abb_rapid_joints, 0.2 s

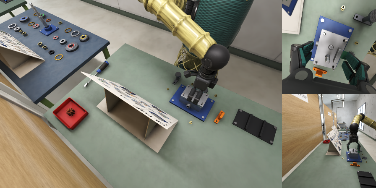R joints 128 20 62 97 -55 -75 -17, 710 36 97, 0 0 -100, -99 16 0, 94. Torso joints 407. Base. Camera 1121 -19 674, -44 -29 -85, -43 90 -8
MoveAbsJ [128.3,20.2,61.8,97.4,-55.2,-74.9,-17.3], vmax, fine, tool0;
g_MoveTo 93.9;
Set_torso [407.3];
Set_base [0.0,0.0,0.0];

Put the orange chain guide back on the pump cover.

MoveAbsJ [127.6,18.7,66.1,93.4,-54.7,-79.5,-29.3], vmax, fine, tool0;
Set_base [-0.2,0.0,0.0];
